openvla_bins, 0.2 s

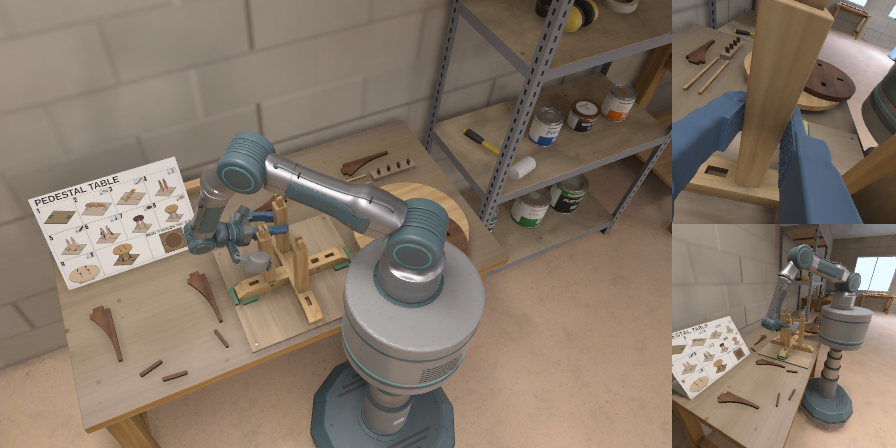R -156 11 1661, 85 -9 52, 42 72 -55, 33. Base. Camera 2247, 2 -62 -79

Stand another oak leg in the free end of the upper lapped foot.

127 134 136 128 128 128 66 128 128 128
